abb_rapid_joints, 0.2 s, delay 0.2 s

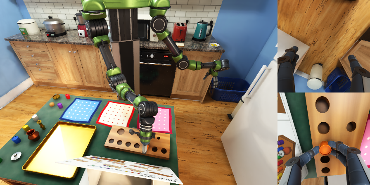R joints -13 36 69 -23 -76 -139, 712 -107 846, -4 4 -100, -89 46 5, 20, tips 0 -17 143, 12 19 146, -12 20 146. L joints 65 31 64 -38 -110 -74, 253 740 773, 0 0 -100, -100 0 0, 126, tips 0 75 145, 12 -74 147, -12 -74 147. Torso joints 561. Base. Camera 1066 -264 1534, -74 25 -63, 32 95 0
T_ROB_R: MoveAbsJ [-13.4,35.9,69.0,-23.5,-75.9,-138.9], vmax, fine, tool0;
T_ROB_R: g_MoveTo 19.5;
T_ROB_R: Set_thumb [0.0,-17.2,142.8];
T_ROB_R: Set_index [11.5,19.2,145.8];
T_ROB_R: Set_middle [-11.5,19.7,146.0];
T_ROB_L: MoveAbsJ [65.0,31.4,64.0,-38.3,-110.1,-73.8], vmax, fine, tool0;
T_ROB_L: g_MoveTo 126.1;
T_ROB_L: Set_thumb [0.0,75.2,145.4];
T_ROB_L: Set_index [11.5,-74.1,146.5];
T_ROB_L: Set_middle [-11.5,-74.1,146.5];
Set_torso [561.5];
Set_base [0.0,0.0,0.0];

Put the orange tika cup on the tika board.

T_ROB_R: MoveAbsJ [-13.4,35.7,69.2,-23.5,-75.9,-138.8], vmax, fine, tool0;
T_ROB_R: g_MoveTo 22.4;
T_ROB_R: Set_thumb [0.0,-19.3,143.2];
T_ROB_R: Set_index [11.5,21.6,146.1];
T_ROB_R: Set_middle [-11.5,22.0,146.3];
T_ROB_L: MoveAbsJ [65.0,31.4,64.0,-38.3,-110.0,-73.7], vmax, fine, tool0;
